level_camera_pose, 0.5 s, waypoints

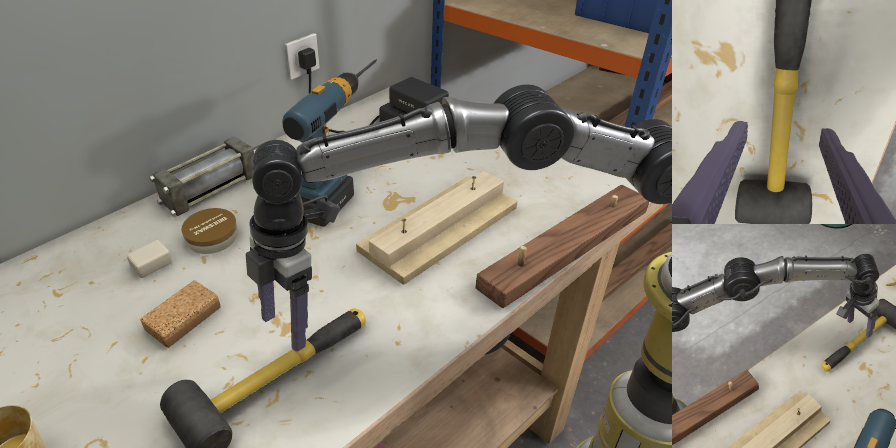R -115 596 536, -9 99 -8, 64 0 -77, 60. Camera 691, -4 62 78, 100 7 0
R471649384491599492564500423060

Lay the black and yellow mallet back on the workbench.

R470651384490599492564500423045
